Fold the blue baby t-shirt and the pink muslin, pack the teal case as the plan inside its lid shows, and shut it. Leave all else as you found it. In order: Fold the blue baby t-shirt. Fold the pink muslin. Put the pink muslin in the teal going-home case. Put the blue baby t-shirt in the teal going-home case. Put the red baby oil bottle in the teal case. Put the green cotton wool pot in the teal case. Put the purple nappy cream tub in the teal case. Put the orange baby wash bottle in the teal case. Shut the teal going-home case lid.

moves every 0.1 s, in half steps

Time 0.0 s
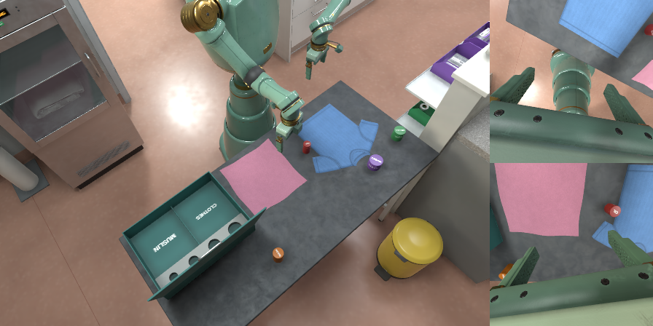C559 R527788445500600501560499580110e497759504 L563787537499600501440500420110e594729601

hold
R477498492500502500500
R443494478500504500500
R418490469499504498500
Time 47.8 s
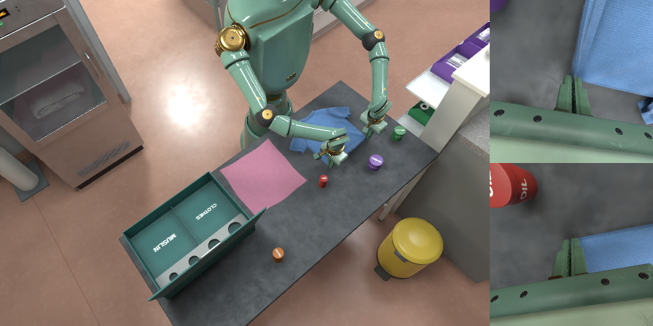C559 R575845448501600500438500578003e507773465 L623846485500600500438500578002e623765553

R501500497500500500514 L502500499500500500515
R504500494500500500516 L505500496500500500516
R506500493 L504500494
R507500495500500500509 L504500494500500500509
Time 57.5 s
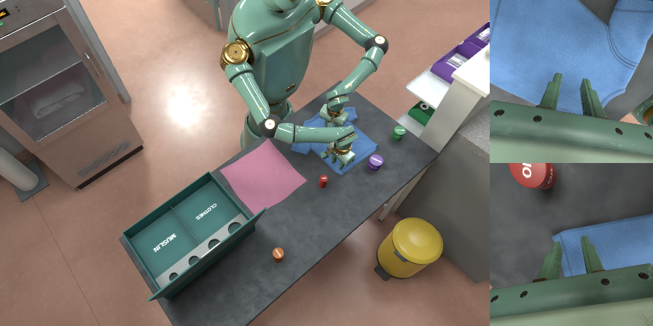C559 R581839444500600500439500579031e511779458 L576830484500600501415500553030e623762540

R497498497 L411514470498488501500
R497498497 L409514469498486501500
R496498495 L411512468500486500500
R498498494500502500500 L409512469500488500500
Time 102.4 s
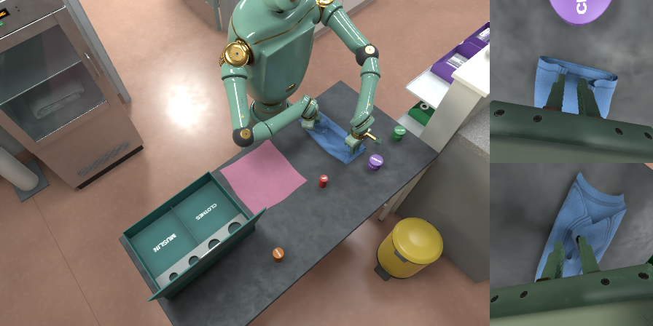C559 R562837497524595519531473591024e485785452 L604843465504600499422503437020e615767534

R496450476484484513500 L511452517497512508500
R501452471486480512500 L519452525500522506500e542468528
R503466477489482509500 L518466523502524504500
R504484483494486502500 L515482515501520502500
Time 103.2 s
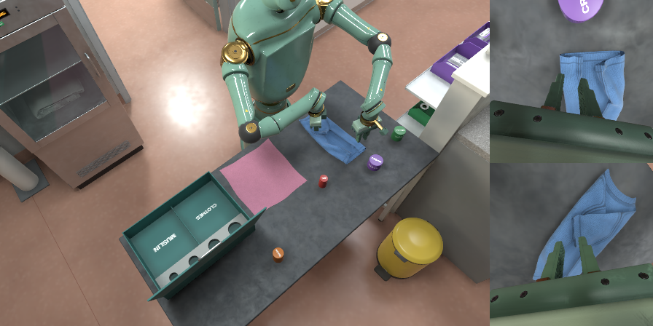C559 R563827488513598511509488599024e491774449 L611831472499600496406497465023e627761543

R509490479496480500500 L521488519500534500500
R508490477496480500500 L521488519500532500500
R509490479496480500500 L520488518498532501500
R508488477496480500500 L520488518498534501500
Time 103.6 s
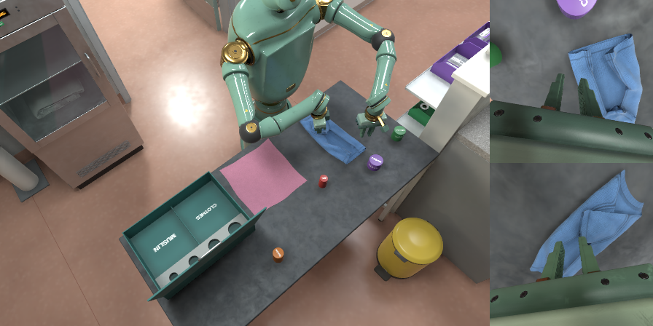C559 R565825483512599510494490599024e492774449 L615829476497600496401497489023e631761548

R507488480496480500500 L518486518500534500500
R508490477496480500500 L518486518500532500500
R509492479496480500500 L520488518498532501500
R511494480496480500500 L518490518498532501500
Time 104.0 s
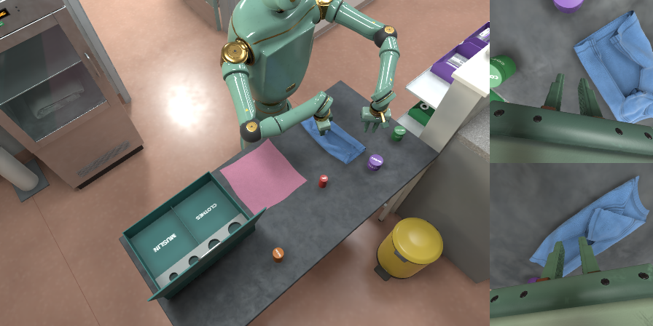C559 R567823478511599509479493598024e493772448 L620826480496600496401497514023e635761552

R511496480496480500500 L515492515498532501500
R510496478497480499500 L508494510498534501500
R511498480497480499500 L501498502498534501500
R514500481497480499500 L497502497497532499500
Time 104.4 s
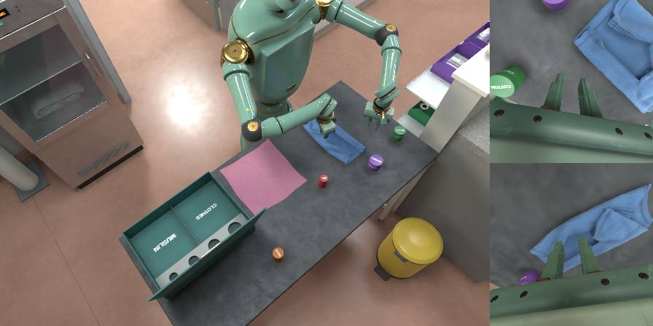C559 R569822474510599509465495593024e494772449 L622825482494600495407496538023e636762555

R514500481497480499500 L494504496496532500500
R514498481497480499503 L494504496496532500503
R513498479496480500500 L495504498496532500500
R513498479496480500500 L494504496496532500500
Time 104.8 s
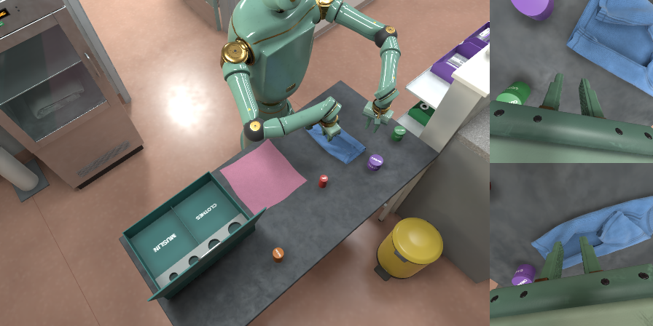C559 R572822470510599508451497587027e497772449 L621826481493600494419498559026e636764555

R513498479497480499500 L494504496496534500500
R512498482497480499500 L492504497496532502500
R509500485497484499500 L495502498498526501500
R508500488497488499500 L496500500497518499500
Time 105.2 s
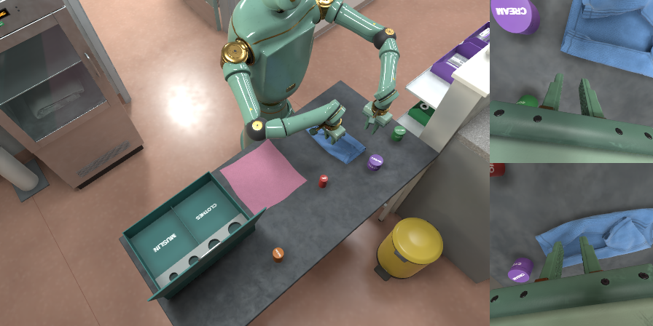C559 R575822466509599508439499580027e499773450 L620827480491599493434499575026e635766555

L497500499497510499500
hold
hold
hold
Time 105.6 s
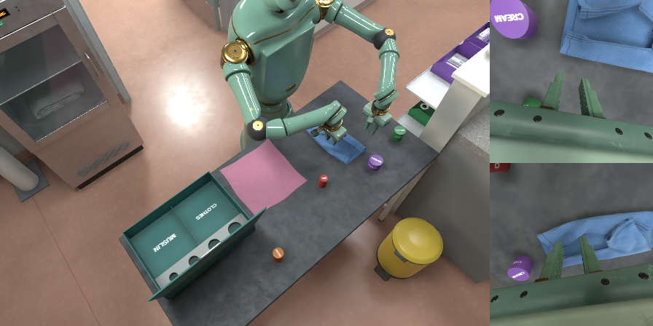C559 R575822465509599508437500578027e499773450 L619827480491599492438500578026e635767555

R510508494 L496508495
R524520485 L490516487502500499500
R539534475499500503500 L486528478
R551540466 L485534469503500497500
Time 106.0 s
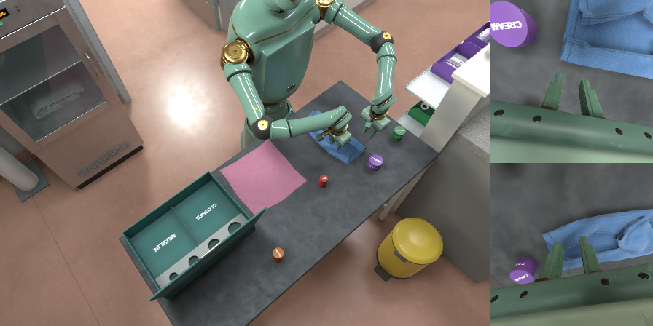C559 R581828461508599508437499578027e504775453 L617832476491599494438499578026e632768552

R555544462496500502500 L484538468
R554546464496500502500 L483540470500500496500
R545554473496500502500 L485544480501500497500
R534560483496500502500 L493546488501500497500
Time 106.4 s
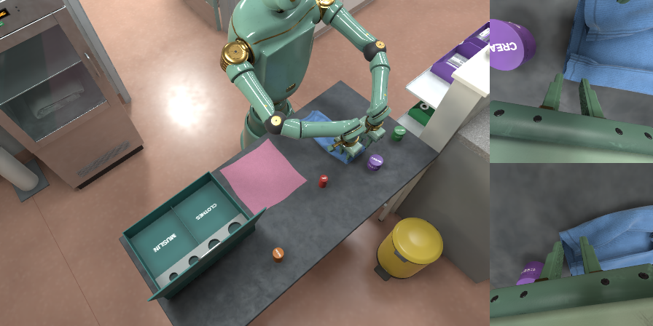C559 R592839454506600507437498578027e516778460 L615841471493600496438499578026e625773545

R520554492496500500500 L496540495501500497500
R511542500496500500500 L497530499
R503522501 L498516501
R500508500 L500504500499500498500
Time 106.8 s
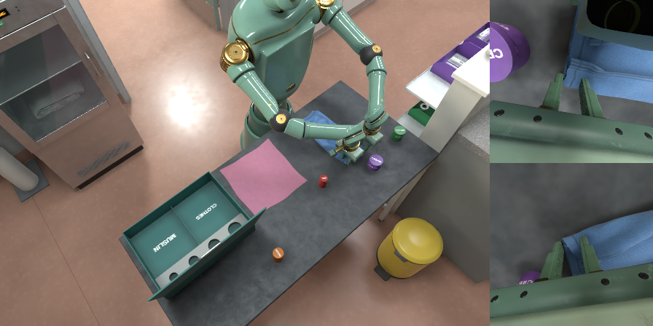C559 R594846454505600505437499578027e521781465 L614847470494600496438500578026e622776543

hold
hold
L498500501501500502500
R498502501506500504500 L501502502506500504500
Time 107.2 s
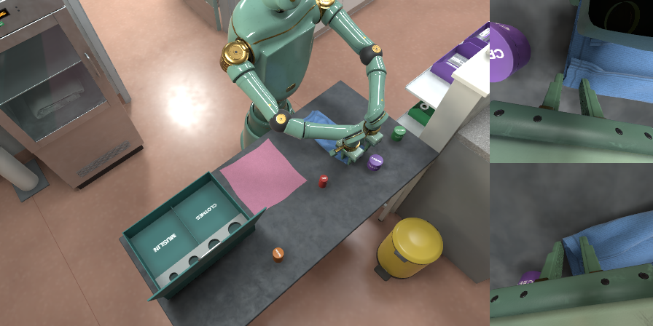C559 R594846454505600505437499578027e521781465 L614847470494600497438499578026e621776543

R496504502510500509500 L501504502510500509500
R498504501508500508500 L501504502509500507500
R498504501 L498506501
R500504500 L498506501
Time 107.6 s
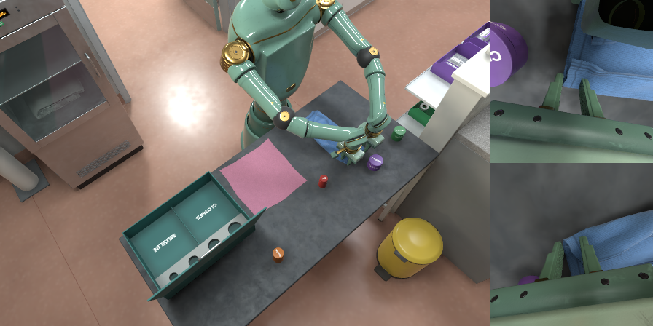C559 R593847454501600510437493577027e524780467 L614848470490599502438493578026e618776540

R498506501500500500500 L498506501
R500506500
R500506500500500500496 L499506503500500500496
R499506503 L497506503
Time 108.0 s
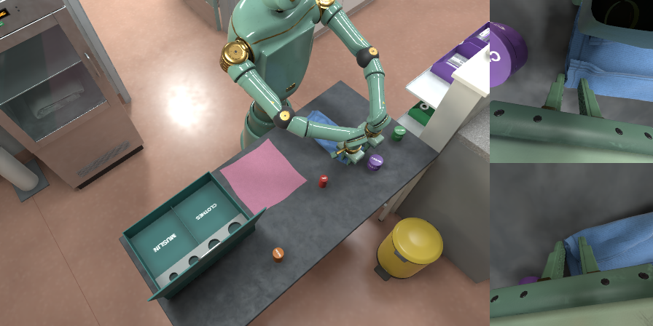C559 R593848454501599510437493577023e525780468 L614848470490600501438493578022e617776540

R497506503500500500496 L497506503500500500496
R495506504 L497506503
R495506504500500500495 L498506505500500500495
R495506504 L496506506
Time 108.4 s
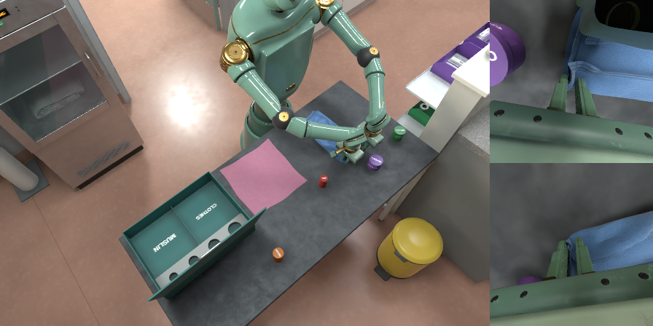C559 R593848455501599510437493577014e524781467 L614848471490600501438493578014e618777540

R497506503500500500496 L496506506500500500496
R495506504
R495506504500500500495 L498506505500500500495
R495506504500500500495 L496506506502500499495
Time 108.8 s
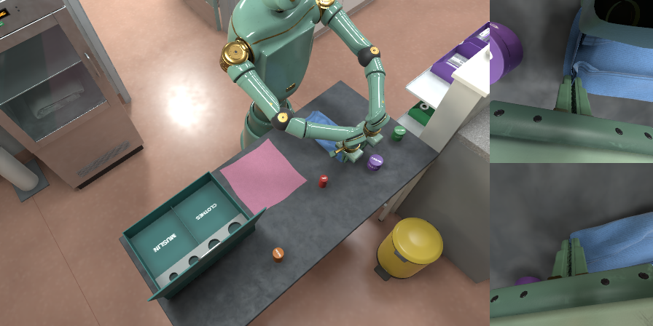C559 R592848455501599510437493577004e523781467 L613848471490600501438493578003e619777541

R495506504 L496506506
R495506504 L496506506
L498506505500500500500
hold
